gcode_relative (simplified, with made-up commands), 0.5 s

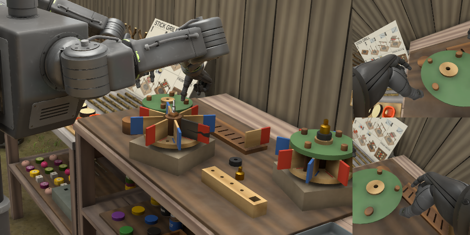R 633 65 131, -3 27 -96, 100 10 -1, 42, tips 12 2 104, 13 77 105, 5 37 62, -8 34 55, -18 33 50. L 603 248 132, 6 -24 -97, -97 -24 0, 42, tips 13 -2 104, 13 -76 105, 6 -37 62, -8 -33 55, -18 -33 50. Base. Camera -557 -1137 705, 64 68 -36, 74 -68 3

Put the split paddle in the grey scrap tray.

T1 G91 G1 X0.1 Y-1.4 Z0.4 A0.0 B0.0 C0.0 S44.4
T1 M100 (thumb) 0.8 -1.9 0.0
T1 M100 (index) 0.0 3.1 0.0
T1 M100 (middle) 0.0 0.0 7.9
T1 M100 (ring) 0.0 -1.0 2.5
T2 G91 G1 X-0.5 Y-0.9 Z0.4 A0.0 B0.0 C0.0 S41.5
